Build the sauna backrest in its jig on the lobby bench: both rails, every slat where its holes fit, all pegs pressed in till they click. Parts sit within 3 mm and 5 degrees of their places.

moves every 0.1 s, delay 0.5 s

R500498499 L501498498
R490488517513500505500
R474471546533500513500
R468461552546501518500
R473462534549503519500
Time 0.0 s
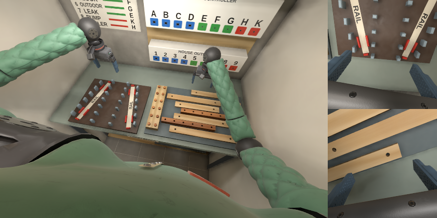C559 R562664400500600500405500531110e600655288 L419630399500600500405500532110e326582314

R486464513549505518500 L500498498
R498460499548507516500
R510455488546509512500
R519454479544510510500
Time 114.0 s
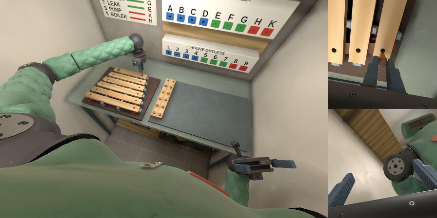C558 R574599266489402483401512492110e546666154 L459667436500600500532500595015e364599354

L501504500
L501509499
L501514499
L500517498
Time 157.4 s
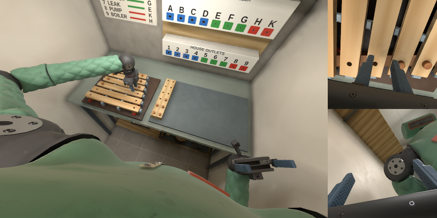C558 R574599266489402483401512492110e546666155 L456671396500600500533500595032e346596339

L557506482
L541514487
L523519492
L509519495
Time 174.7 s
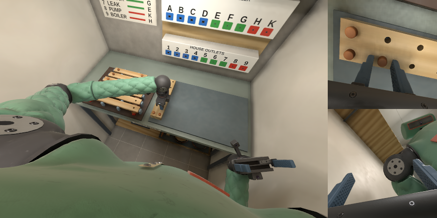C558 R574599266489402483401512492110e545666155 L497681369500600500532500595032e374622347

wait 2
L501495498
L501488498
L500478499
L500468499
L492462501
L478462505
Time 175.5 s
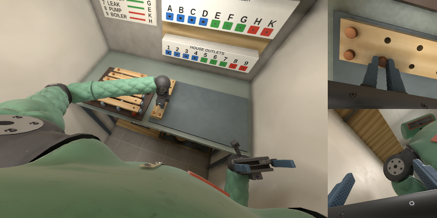C558 R574599266489402483401512492110e545666155 L497680369500600500532500595015e374622347

L461472508499500500500
L448484511
L440496513
L439500513
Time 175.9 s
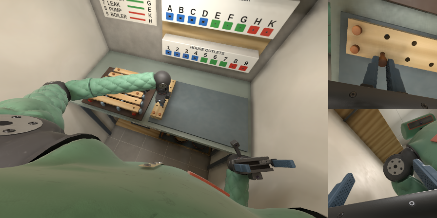C558 R574599266489402483401512492110e545666155 L496669369500600501532499595015e372618349

L443501512e458462476
L449502511
L461505509
L477509505
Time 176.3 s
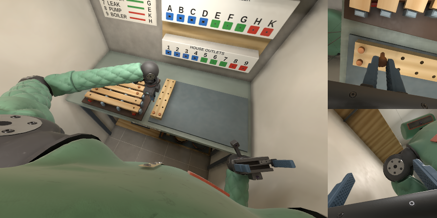C558 R574599266489402483401512492110e545666155 L476662374500600500532500595015e355605342

L491509502
L497505500
hold
hold
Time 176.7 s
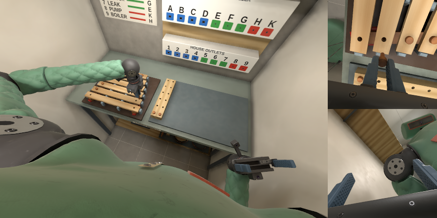C558 R574599266489402483401512492110e546666155 L455664379500600499532500595015e340592333

hold
hold
L501501498
L501505498
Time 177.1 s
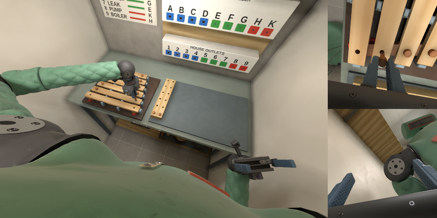C558 R574599266489402483401512492110e546666155 L453667379500600499532500595015e338591332

L501511498
L501515499
L501516499
L500517499
L500518499501500500500
L500520498
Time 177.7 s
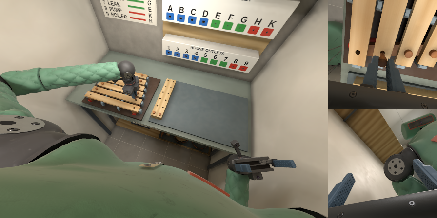C558 R574599266489402483401512492110e546666155 L453669379500600499532500595015e339592332

L500515498
hold
L500502498
L500498498
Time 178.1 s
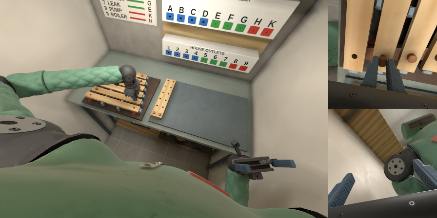C558 R574599266489402483401512492110e546666155 L453675380500600500532500595016e340595332

hold
hold
hold
L500497498500500501516
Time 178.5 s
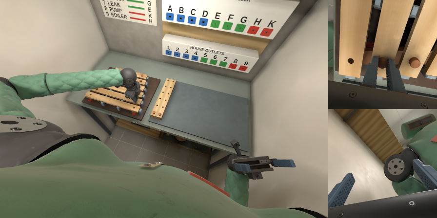C558 R574599267489402483401512492110e546666156 L453678380500600500532499595016e340596332

hold
hold
L501498499
hold
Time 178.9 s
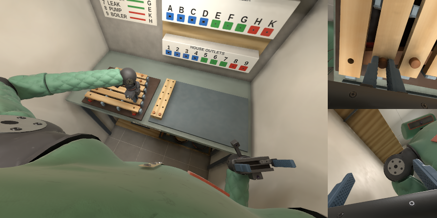C558 R574599266489402483401512492110e546666155 L453678379501600500532500595016e340595331

L501499499
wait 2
L501495498
L502488498
L509482493
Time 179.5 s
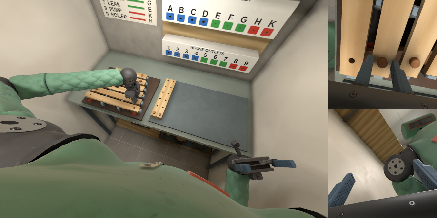C558 R574599266489402483401512492110e546666155 L453678379500600500532500595032e340596331

L523481483
L537485473
L546494467
L550501465
L549505465
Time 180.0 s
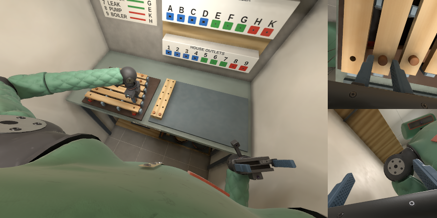C558 R574599266489402483401512492110e546666155 L454674379500600500532500595032e340595332

L539509471e529528511
L526516480
L514519490
L505518496
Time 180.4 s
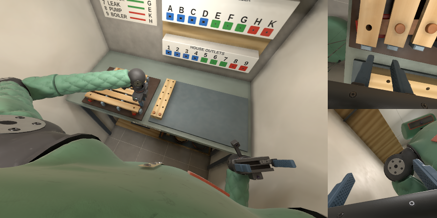C558 R574599266489402483401512492110e546666155 L471671366500600500532500595032e350606337

L501512498
L500505499
hold
hold
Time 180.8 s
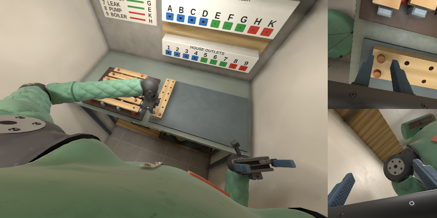C558 R574599266489402483401512492110e545666155 L483677358499600500532500595032e359615340

L501499499500500500468
hold
hold
hold
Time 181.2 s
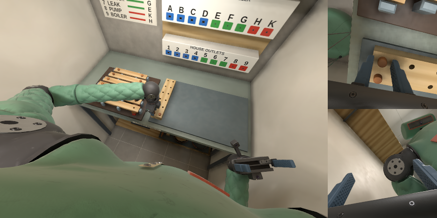C558 R574599266489402483401512492110e546666155 L483681358500600500532500595032e360617339

L501498498
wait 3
L500497499
L500490499
L500480499
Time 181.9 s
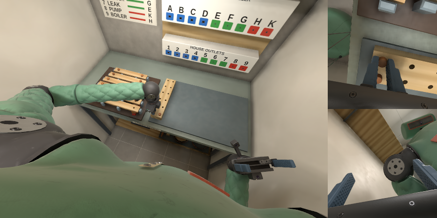C558 R574599266489402483401512492110e546666155 L483681358500600500532500595016e360617339

L501467499
L497459500
L477461506
L455470513
L438483518
L434494518
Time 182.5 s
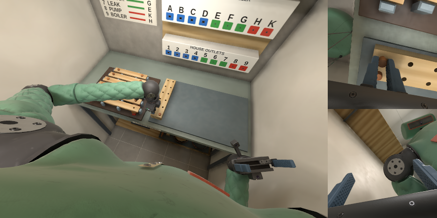C558 R574599266489402483401512492110e546666155 L483676358500600500532500595016e359615340

L433499519
L434499520
L435499520
L434499520
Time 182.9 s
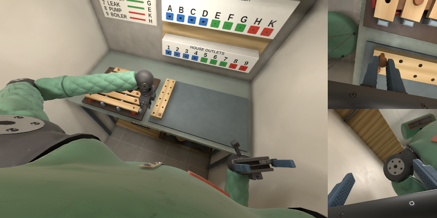C558 R574599266489402483401512492110e545666155 L470662362500600500532500595016e345599336

L433499520
L433499520
L433499520
L433499519
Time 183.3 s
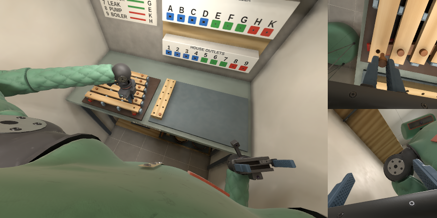C558 R574599266489402483401512492110e546666155 L443662370500600500532500595016e329578323

L433499520
L435499519
L437500519
L444501517
